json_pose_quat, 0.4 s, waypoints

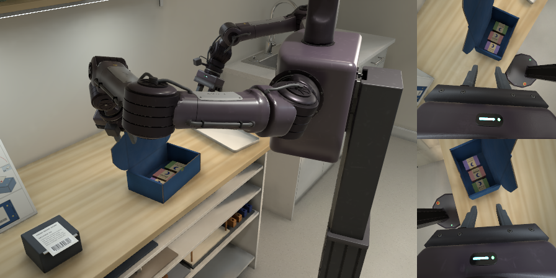R 481 -274 236, 24 42 -88, 88 -47 2, 44. L 550 131 285, 9 -48 -88, -99 -16 -1, 40. Base. Camera -35 983 850, 31 -81 -49, -93 -36 1
{"right": {"position": [0.481, -0.274, 0.236], "rotation": [0.122, -0.828, -0.502, -0.217], "gripper": 0.044}, "left": {"position": [0.550, 0.131, 0.285], "rotation": [0.157, 0.736, -0.630, 0.194], "gripper": 0.040}, "base": [0.000, 0.000, 0.000]}

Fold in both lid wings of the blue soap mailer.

{"right": {"position": [0.566, -0.256, 0.239], "rotation": [0.050, -0.781, -0.618, -0.076], "gripper": 0.040}, "left": {"position": [0.622, 0.078, 0.250], "rotation": [0.060, 0.670, -0.737, 0.059]}}
